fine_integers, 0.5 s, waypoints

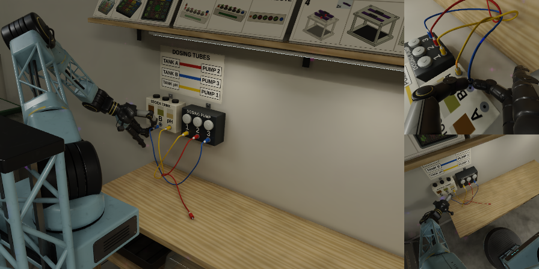R 766 333 1051, 61 -63 -48, 7 64 -77, 6, tips 0 -18 159, 30 101 174, 0 12 160, -30 97 176. Base. Camera -405 -651 1632, 79 49 -37, 54 -84 5
76572,33297,105070,-2830,22574,-10872,641,0,-1806,15933,3035,10147,17427,0,1165,16031,-3034,9722,17569,0,0,0

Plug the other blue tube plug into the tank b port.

78159,33548,105354,-2813,22400,-10870,0,0,-108,14790,3034,10766,16955,0,-1180,14482,-3034,9698,17580,-10,0,4
